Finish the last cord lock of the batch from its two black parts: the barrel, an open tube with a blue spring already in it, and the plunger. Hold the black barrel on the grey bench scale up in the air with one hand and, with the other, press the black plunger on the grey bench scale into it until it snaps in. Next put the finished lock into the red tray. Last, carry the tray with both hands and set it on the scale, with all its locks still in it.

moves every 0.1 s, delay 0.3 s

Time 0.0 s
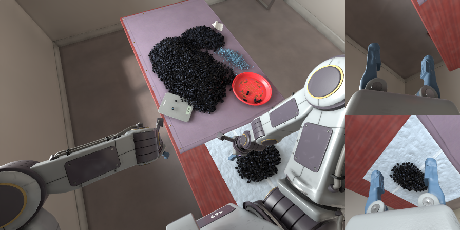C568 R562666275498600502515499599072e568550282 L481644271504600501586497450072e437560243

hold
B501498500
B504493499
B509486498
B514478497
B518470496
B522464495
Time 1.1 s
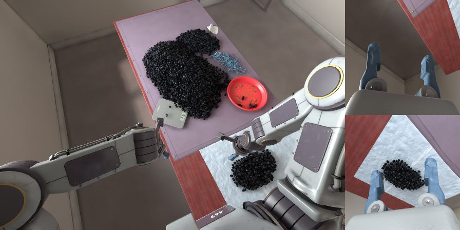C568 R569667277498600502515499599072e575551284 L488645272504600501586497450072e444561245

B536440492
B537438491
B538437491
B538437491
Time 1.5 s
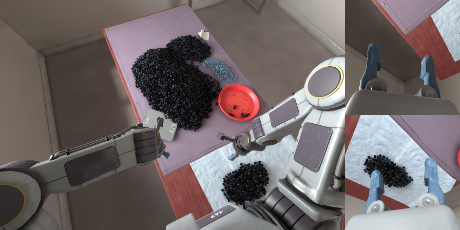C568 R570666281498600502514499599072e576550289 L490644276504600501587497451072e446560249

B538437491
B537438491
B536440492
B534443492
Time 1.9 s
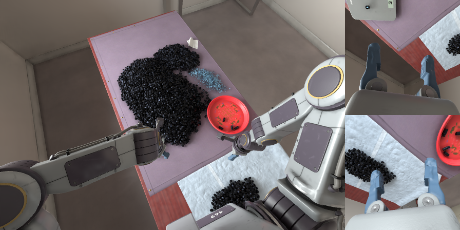C568 R565667283498600502514499599072e571551290 L484645278504600501587497451072e440561250

B532447492
B529452493
B526457494
B522463495
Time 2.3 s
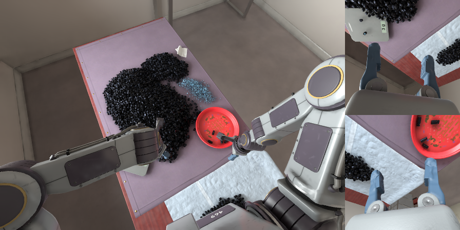C568 R571662280498600502514498599072e577547287 L490641275504600501587497451072e446557247

B519470496
B514477497
B510484498
B505491498
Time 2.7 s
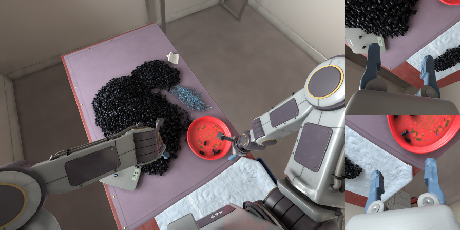C568 R569666279498600502514499599072e574550286 L488644273504600501587497451072e444560245

hold
hold
hold
hold
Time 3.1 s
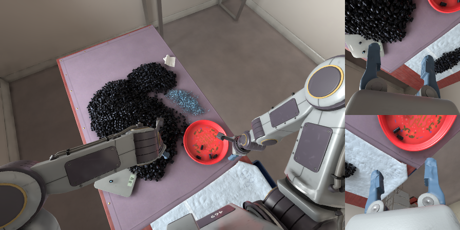C568 R566666274498600502515499599072e572550282 L486644270504600501587497450072e441560242

hold
R500502500 L500502500
R500509500e500509500 L500509500e500509500
R500518500e500518500 L500518500e500518500
R500527500e500528501 L500528500e500527500
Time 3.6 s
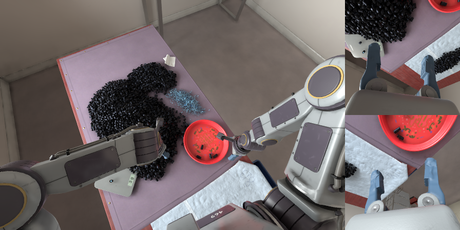C568 R566666274498600502515499599072e572550282 L485644270504600501587497450072e441560242

R500532500e500532502 L500532500e500531501
R500532500e500532502 L500532500e500531501
R500527500e500526498 L500526500e500527499
Re500516497 L500517500e500518498
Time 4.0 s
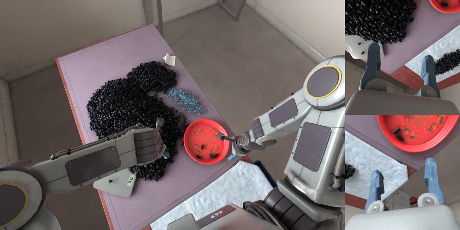C568 R567667276498600502514499599072e573553285 L487645271504600501587497451072e443562244

R500508500 L500508500e500510499
hold
hold
hold
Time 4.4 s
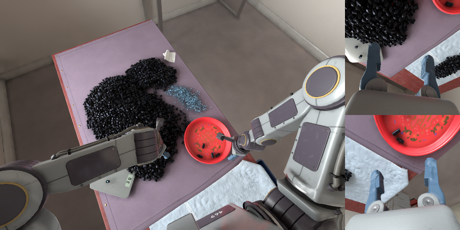C568 R568668275497600502514499599072e574552283 L487646270504600501587497451072e443562243

hold
R492500497498496503500 L494501497500500498500
R482500494496492506460 L487503493501501496468
R465500488493484513500 L474505486501501492500
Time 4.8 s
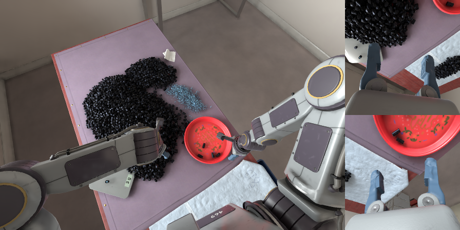C568 R570661276498600502514499599072e575545284 L489639271504600501587497451072e445555243

R449500482490478519500 L463508480502502489500
R436500476488473525500 L454510476503501486500
R428499471486472529500 L450512473503501484500
R424498467486474533500 L449513472504501484500
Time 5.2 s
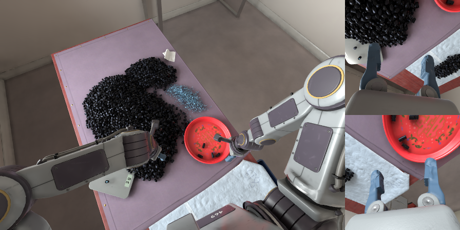C568 R561661273488599495501505600066e576546284 L483640268511599502586492450066e435556239

R422496465486477536500 L449514472505500485500
R423495465487482538500 L449516472507499486500
R423495466488486539500 L449518472508498486500
R423494468489492541500 L449521473509497487500
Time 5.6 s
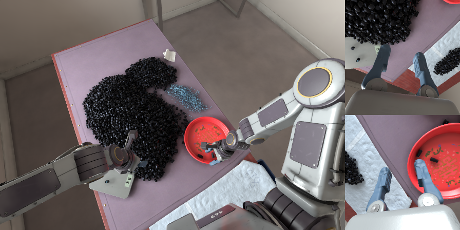C568 R539661264462589474469514594032e576554289 L467644260527596506583480448040e414562223

R421494470491497543500 L449523474510495488500
R421493475492504545500 L450526474511494490500
R422492482494511545500 L451528475511492492500
R424490491496519544500 L452531475512491495500
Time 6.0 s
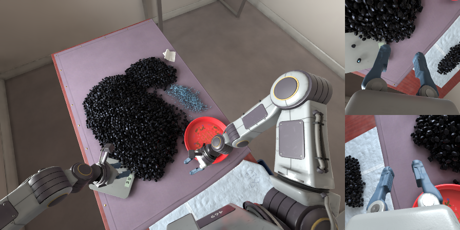C568 R515659253434563458452509588032e575572294 L451650252540590516581473448040e401571200

R428488501498527541500 L453534476512490498500
R435489512500535536500 L455537478512488501500
R444490521502541529500 L457539479511487504500
R456496527504544521500 L459543481509486507500
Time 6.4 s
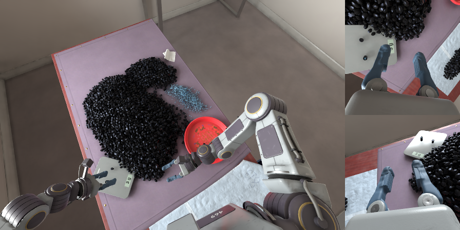C568 R491657249409524466464494593032e571600293 L437659244545584531583473452040e399581179

R467501529505544513500 L461547482508485510500
R479504526504538507500e486551455 L465549484506485513500
R488505520502530503500e493538462 L469549486505485515500
R495505513501519501500e498525474 L477541489503487514500
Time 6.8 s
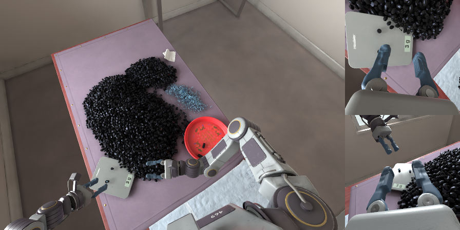C568 R475654256400498507507486599032e565623281 L424672238536582545590482461040e401586169

L484531493502490512500
L491518497
L496509499
hold
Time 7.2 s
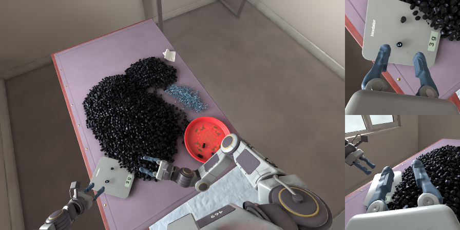C568 R472656261405495532532485593032e563633272 L416685234517584552596496474040e400588173

hold
hold
hold
L502506504
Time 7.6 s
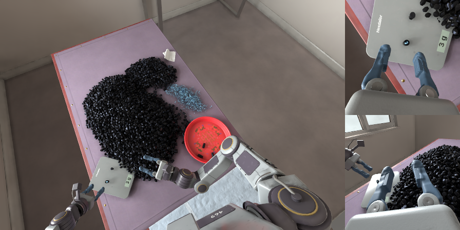C568 R472656261406495533534485593032e563633271 L414687234513584553597500477040e400588175

L505514507500500500482
L509523511
L512529514
L512528514
L510525513
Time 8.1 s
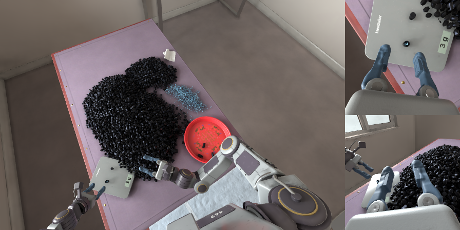C568 R471656261406495533534485593032e563633271 L415691236513584553597500477038e400590181

L507518510
L504512507
hold
L501503502
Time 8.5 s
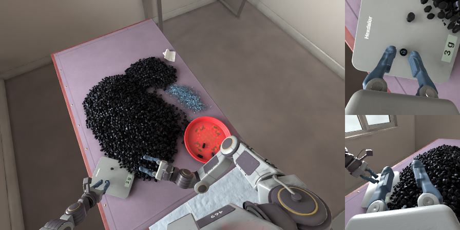C568 R472656261406495533534485593032e563633271 L418699240513584553597500477022e400596191

hold
L500501500500501500478
L500500500
hold
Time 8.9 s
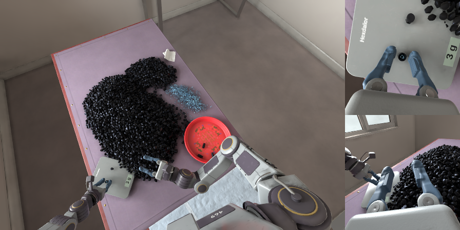C568 R471656261406495533534485593032e563633271 L419700241513584553597500477022e401597193

hold
hold
hold
hold
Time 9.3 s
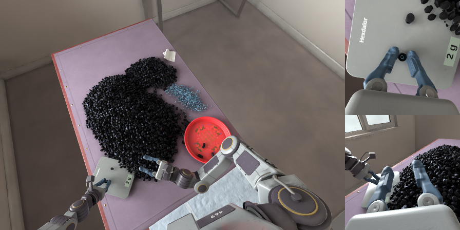C568 R471656261406495533534485593032e563633271 L419700241513584553597500476013e401597193

hold
hold
hold
L500496500
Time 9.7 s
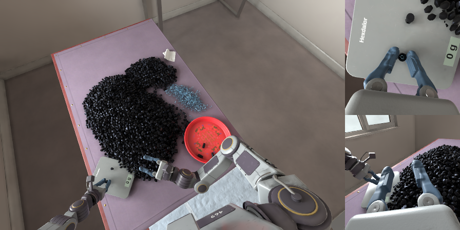C568 R472656261406495533534485593032e563633271 L419700241513584553597500476012e401597193

L500491500
L502481501500500499500
L506471504500500497500e496483481
L516460509499501492500e496478477
L526450514499503487500
L536443520499504482500
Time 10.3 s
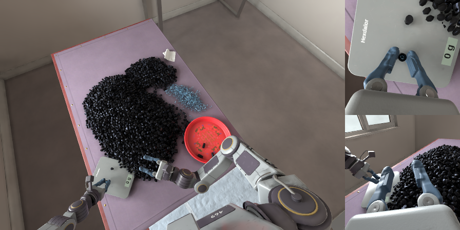C568 R472656261406495533533485593032e563633271 L419697241514584553597499476012e400594190

L543438523499505479500
L548436526498506477500
L551436528498506475500
L553441530498506474500
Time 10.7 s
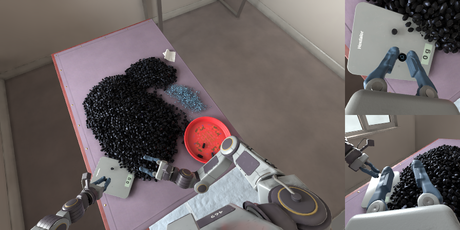C568 R471656261406495533533485593032e563633271 L427683245525582552596487474012e399587183

L554448532498506473500
L555456533498506474500
L554464532498506475500
L547477525498505479500
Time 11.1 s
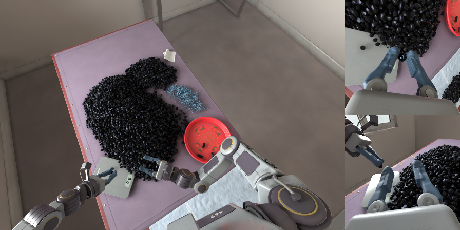C568 R471656261406495533534485593032e563633271 L442664254548573548588463469012e399582186

L538489518499504485500
L526498509499502491500
L517503504500501495500
hold
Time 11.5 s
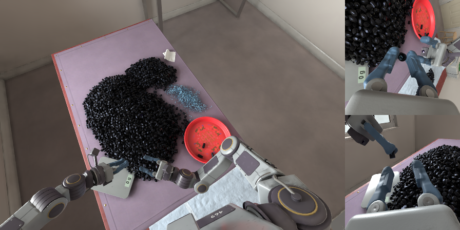C568 R472656261406495533534485593032e563634271 L458653263567560543574442466012e400582197

L504503500
hold
hold
hold
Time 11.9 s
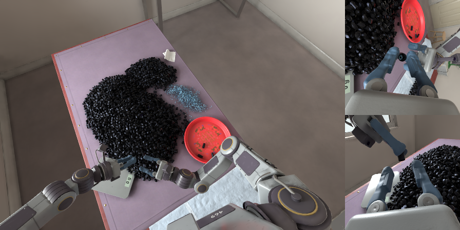C568 R471656261406495533534485593032e563633271 L463653264571556543570438465012e400583200

hold
R496499501
R492499502500500500493
R485498505
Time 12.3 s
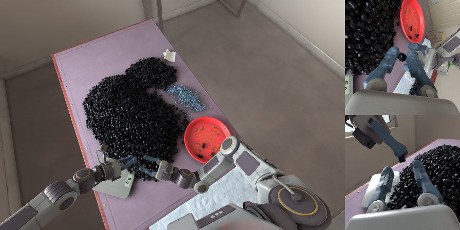C568 R472656261406495533534485593032e563633271 L463654264571556543570438465012e400583200

R481498506
R480499506
R483499506
R488500504
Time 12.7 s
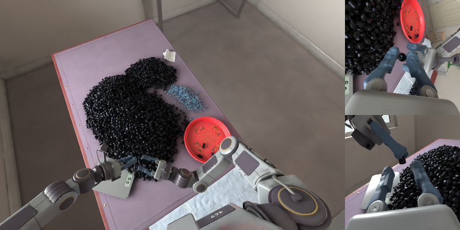C568 R469656262406495533534485593025e561633271 L463654264571556543570438465012e400583200

R493499502
hold
R498500501
hold
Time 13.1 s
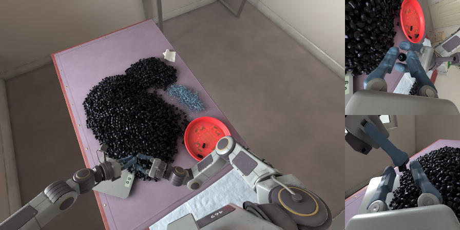C568 R464656263406495533534485593025e558633271 L463654264571556543570438465012e400583200

R499500501501500499475
R500500500
hold
hold
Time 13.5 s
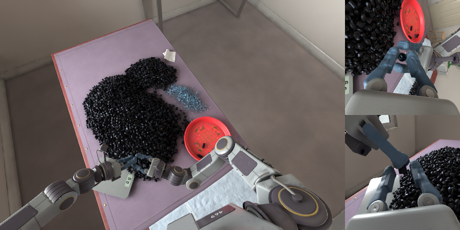C568 R463656264406495533534485593025e557633271 L463654264571556543570438465012e400583200

hold
hold
hold
hold
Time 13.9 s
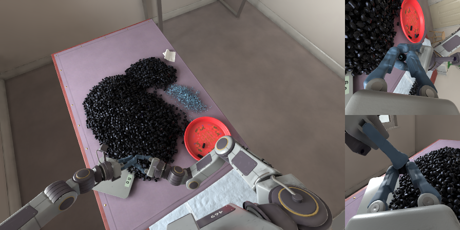C568 R463656264406495533533484593013e557633271 L463654264571556542570438465012e400583200

hold
hold
L500500501500500500514
hold
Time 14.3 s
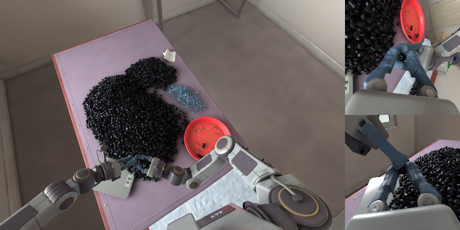C568 R463656264406495533533484593012e557633271 L463654264571556542570438465012e400583200

hold
hold
hold
hold
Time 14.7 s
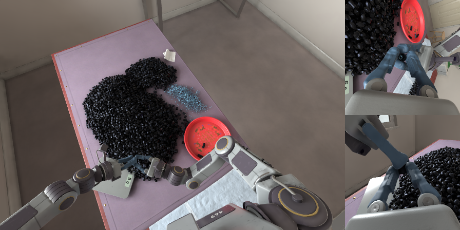C568 R463656264406495533533484593012e557633271 L463654265571556543570438465015e400583200

L498498499
L495496498
L489492496500500501500
L482489493500499503500
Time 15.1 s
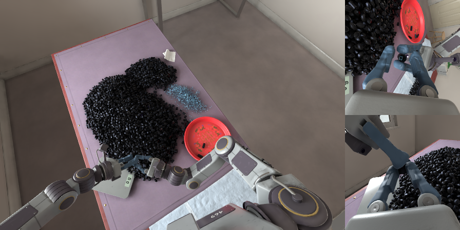C568 R463656264406495533533484593012e557633271 L463654265571556542570438465026e400583200

L473490489500498508510
L465497485501497515500
L458505482502496522500
L454514480502495528500
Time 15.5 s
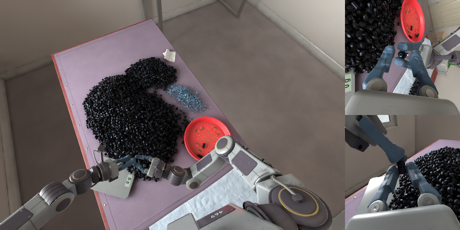C568 R463656264406495533533484593012e557633271 L460651263570557543571439465026e399581195

L452523480502494530500
L454534480501494528500e500509476
L455545482501495525500
L457554483501495522500
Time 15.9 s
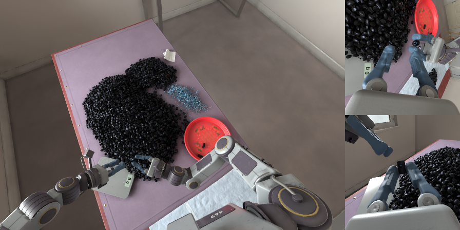C568 R463656264406495533533484593012e557633271 L447653258554570547584457467026e399579184

L459560485501496520500
L460563486501496519500
L465561489501497516500
L471556494501497513500
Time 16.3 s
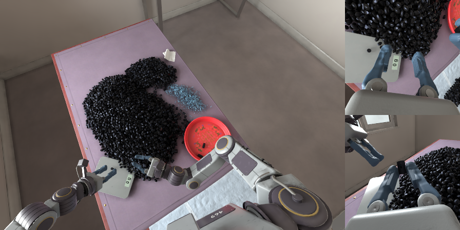C568 R463655264406495533533484593012e557633271 L434666253532580551594481472036e399583182

L481545499501498510500
L490531503
L496519504
hold
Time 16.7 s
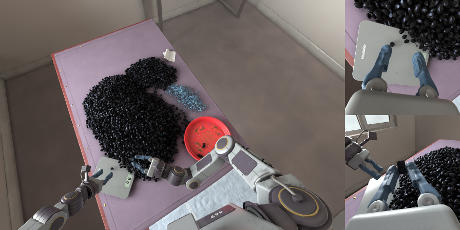C568 R463655264406495533533484593012e557633271 L423684250517583552597496475036e399589191

L500504501
hold
hold
L500505503
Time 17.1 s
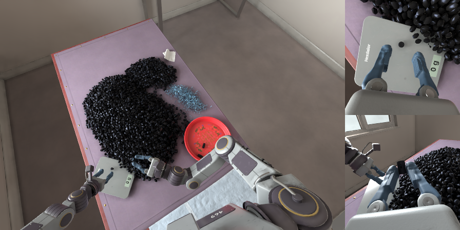C568 R463655264406495533533484593012e557633271 L422690251513584553597500476036e400591194

L501510506499500500486
L502517510
L504522513
L503522513
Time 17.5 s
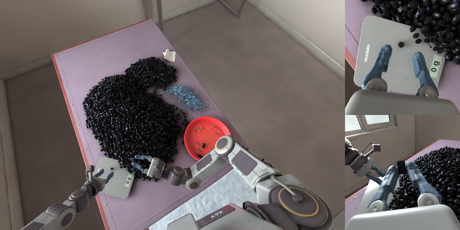C568 R463655264406495533533484593012e557633271 L422691251513584553597500476036e400592196

L503518511
L502513508
L501508505
L501505503
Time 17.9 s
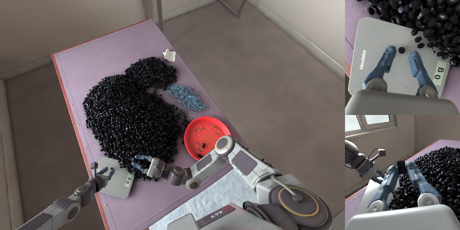C568 R463655264406495533533484593012e557633271 L423697255513584552597500476022e402597202

hold
hold
L500500500500500500478
hold
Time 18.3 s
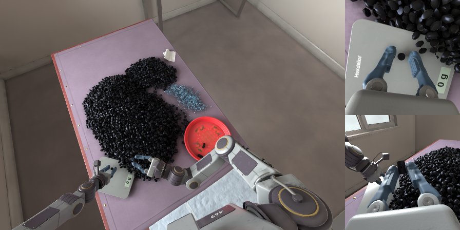C568 R463655264406495533533484593012e557633271 L423700257513584552597500476022e403599204

hold
hold
hold
hold
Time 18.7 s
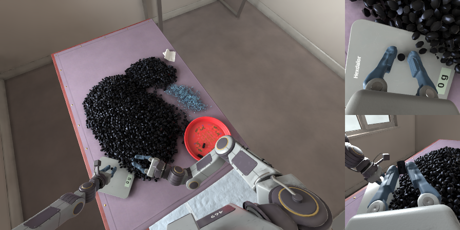C568 R463655264406495533533484593012e557632271 L423700257513584552597500476013e403599204

hold
hold
hold
hold
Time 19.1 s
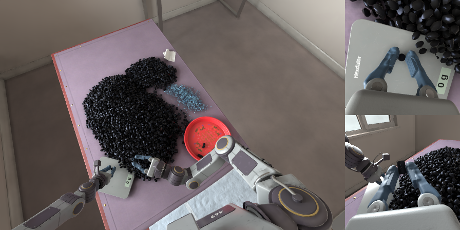C568 R463655264406495533533484593012e557632271 L423700257513584552597500476012e403599204

L500496500
L501490500
L503477501500500498500
L508465502500501495500
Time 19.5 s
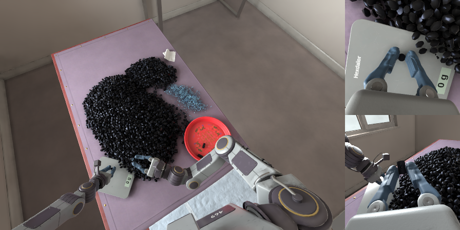C568 R463655264406495533533484593012e557632271 L423700257513584552597500476011e403599204

L516450504500502489500
L526439506499504483500
L535430507498505477500
L541425508498506473500
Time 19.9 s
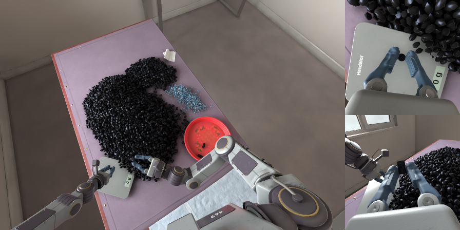C568 R463655264406495533533484593012e557632271 L424693257515584552597498476011e401592201

L545424508498506471500
L546425507498507469500
L546430506498507469500
L545437505498507469500
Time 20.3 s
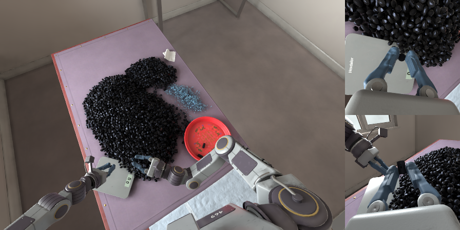C568 R463655264406495533533484593012e557632271 L434672259536579550593476472011e399582192

L542453506498506474500
L536471508499505481500
L528487508499503488500e501505514
L519498507
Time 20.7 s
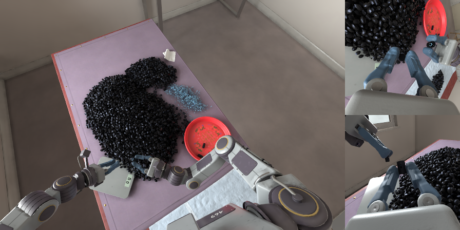C568 R463655264406495533533484593012e557632271 L448651261561564546579448467011e399579189

hold
L505502502
hold
hold
